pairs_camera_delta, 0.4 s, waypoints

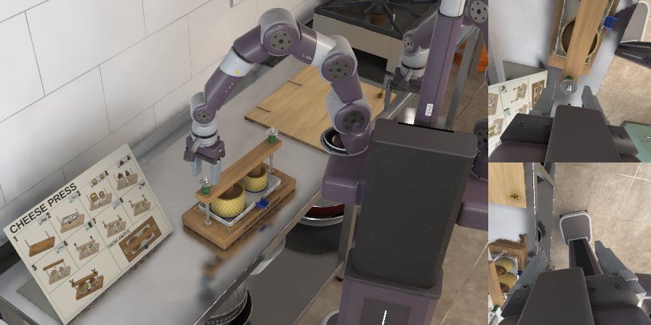R 469 -157 1844, 0 77 64, 96 18 -21, 94. L -103 34 1728, 0 77 64, 83 36 -43, 52. Base. Camera 1361, 0 -77 -64

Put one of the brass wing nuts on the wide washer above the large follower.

R: position x=+1 y=+0 z=+0 rotation rx=-0.1 ry=-0.1 rz=+0.1 | L: position x=+70 y=-68 z=+30 rotation rx=-0.1 ry=-7.3 rz=-6.2 grip=-10 | base forward=+0 left=+0 turn_left=+0.0
